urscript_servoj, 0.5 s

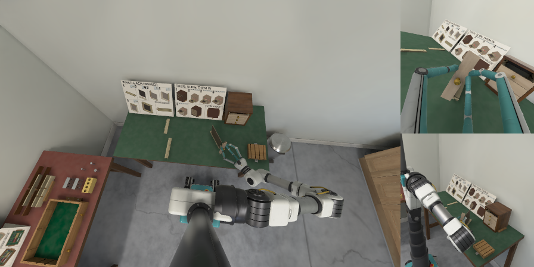R joints 24 75 -86 114 -109 -38 -105, 396 -140 163, 75 64 -16, 62 -77 -14, 20, tips 0 -31 198, 4 8 196, -7 7 196. Torso joints 478. Base. Camera 32 -4 1180, 40 5 -92, 12 -99 -1
servoj([0.4136, 1.3145, -1.5066, 1.9893, -1.8939, -0.6639, -1.8360])
rq_move(225)
set_thumb([0.000, -0.031, 0.198])
set_index([0.004, 0.008, 0.196])
set_middle([-0.007, 0.007, 0.196])
set_torso([0.478])
set_base([0.000, 0.000, 0.0000])

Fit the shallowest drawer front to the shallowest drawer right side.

servoj([0.3608, 1.1840, -1.4782, 1.7829, -1.9164, -0.8631, -1.9287])
rq_move(218)
set_thumb([0.000, 0.011, 0.183])
set_index([-0.005, -0.023, 0.185])
set_middle([0.004, -0.022, 0.184])
set_base([0.000, 0.000, 0.0001])
